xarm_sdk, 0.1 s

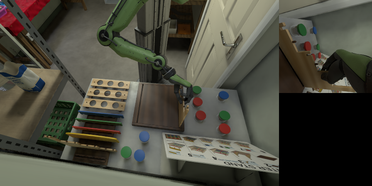R 429 -339 145, 57 -47 -68, 73 67 14, 1, tips 16 38 124, 24 54 125, 7 55 125, -10 38 58. Base. Camera 536 -678 741, -42 31 -85, 67 74 -6
arm.set_servo_cartesian([429.2, -338.6, 144.7, 168.2, 46.3, 124.1])
arm.set_gripper_position(12)
arm.move_thumb(15.7, 37.8, 123.9)
arm.move_index(23.6, 53.5, 124.8)
arm.move_middle(6.7, 54.7, 124.9)
arm.move_ring(-9.9, 37.8, 58.3)
base.move(0.0, 0.0, 0.0)

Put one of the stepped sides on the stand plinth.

arm.set_servo_cartesian([429.2, -338.8, 140.6, 167.5, 46.0, 123.6])
arm.set_gripper_position(0)
arm.move_thumb(16.8, 53.3, 118.0)
arm.move_index(21.7, 47.6, 122.2)
arm.move_middle(6.1, 49.5, 122.4)
arm.move_ring(-9.9, 38.3, 58.3)
base.move(0.1, 0.0, 0.0)
